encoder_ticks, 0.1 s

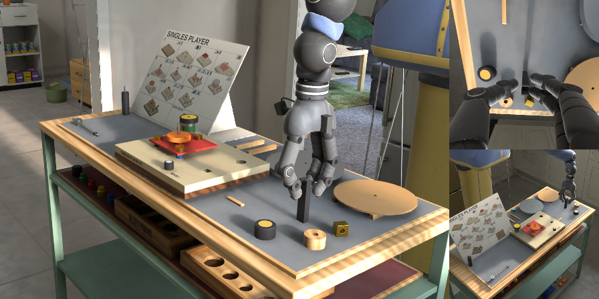R joints 105 -2 -128 85 -53 18 -1, 777 153 86, 0 0 -100, -100 1 0, 22, tips 0 -23 176, 15 21 178, -15 22 178. Torso joints 809. Base. Camera 1512 808 500, -60 -73 -33, -78 62 3
3239,2020,597,3011,1443,2252,2036,22,0,-23,176,15,21,178,-15,22,178,809,0,0,2048

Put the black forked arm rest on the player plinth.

3239,2020,597,3011,1443,2252,2036,15,0,-18,176,15,16,178,-15,16,178,809,0,0,2048
